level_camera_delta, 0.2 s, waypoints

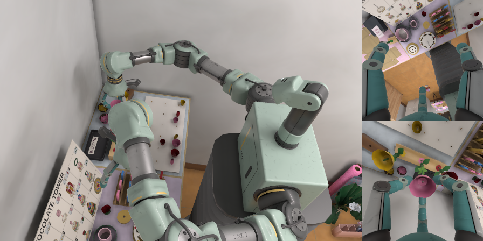R -163 1031 879, 0 100 0, -23 0 -97, 48, tips 0 -32 146, 28 16 147, -28 15 147. L -49 771 419, 0 100 0, 4 0 100, 142, tips 0 82 147, 71 -41 147, -71 -41 147. Base. Camera 1291, 9 78 62, 99 -11 0

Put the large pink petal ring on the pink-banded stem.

R499520501500500500485t500504499i496497499m504497499 L500500500 B500500500
